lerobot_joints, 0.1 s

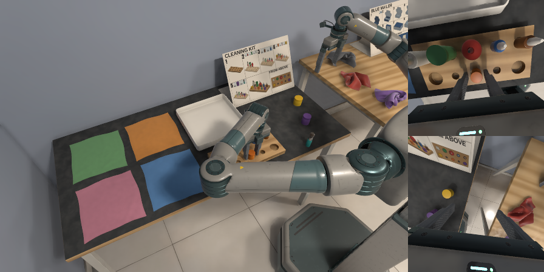R joints 81 48 -58 98 -93 115 -133, 611 -339 999, 0 0 -100, 0 -100 0, 128. L joints 82 58 -88 128 -96 89 -119, 473 283 846, 0 0 -100, -16 -99 0, 47. Torso joints 635. Base. Camera -34 849 1810, 56 -35 -75, -56 -83 -4
{"right_j1.pos": 80.7, "right_j2.pos": 48.2, "right_j3.pos": -58.2, "right_j4.pos": 97.6, "right_j5.pos": -93.4, "right_j6.pos": 115.3, "right_j7.pos": -133.1, "right_grip.pos": 100, "left_j1.pos": 82.1, "left_j2.pos": 58.2, "left_j3.pos": -87.9, "left_j4.pos": 127.7, "left_j5.pos": -96.2, "left_j6.pos": 89.0, "left_j7.pos": -119.4, "left_grip.pos": 37, "t1.pos": 634.7, "forward.pos": 0.0, "left.pos": 0.0, "turn_left.pos": 0.0}

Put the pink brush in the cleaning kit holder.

{"right_j1.pos": 80.7, "right_j2.pos": 48.2, "right_j3.pos": -58.2, "right_j4.pos": 97.6, "right_j5.pos": -93.4, "right_j6.pos": 115.2, "right_j7.pos": -133.1, "right_grip.pos": 100, "left_j1.pos": 82.8, "left_j2.pos": 58.1, "left_j3.pos": -87.5, "left_j4.pos": 127.8, "left_j5.pos": -95.3, "left_j6.pos": 89.5, "left_j7.pos": -119.3, "left_grip.pos": 37, "t1.pos": 634.8, "forward.pos": 0.0, "left.pos": 0.0, "turn_left.pos": 0.0}
